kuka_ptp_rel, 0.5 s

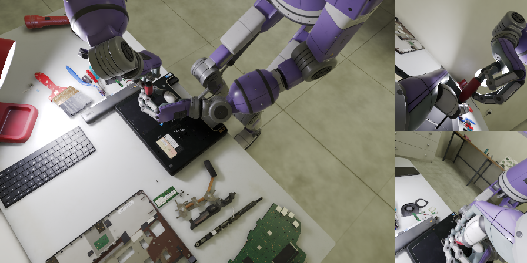R joints 114 22 -104 88 104 -94 -133, 421 -82 150, 3 2 -100, -94 -33 -3, 1, tips 16 39 123, 23 56 125, 6 56 124, -10 42 58. L joints 22 -1 -19 84 128 -30 -51, 425 -82 106, 21 -98 -2, -98 -21 -5, 5, tips 16 -30 124, 20 -48 123, 4 -53 124, -9 -34 99. Torso joints 230. Base. Camera 655 340 788, -35 -30 -89, -76 65 8

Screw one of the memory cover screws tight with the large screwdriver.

R: PTP_REL {A1 0.35, A2 0.67, A3 0.05, A4 0.76, A5 -0.11, A6 -0.46, A7 -0.51}
R: GRIP(41.7)
R: SET_thumb({thumb_x -0.8, thumb_y -20.3, thumb_z 1.7})
R: SET_index({index_x 0.4, index_y 18.5, index_z 0.7})
R: SET_middle({middle_x -0.1, middle_y 19.6, middle_z -0.2})
R: SET_ring({ring_x 0.1, ring_y -1.4, ring_z 6.7})
L: GRIP(5.3)
L: SET_ring({ring_x 0.0, ring_y -0.4, ring_z 1.0})
